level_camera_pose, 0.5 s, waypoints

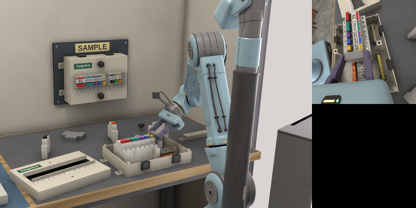R 9 529 1459, -70 57 -44, -53 0 85, 44. Base. Camera 621, 1 28 96, 100 -4 0
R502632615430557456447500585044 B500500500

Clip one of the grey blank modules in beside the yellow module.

R502636615430557456447500585035
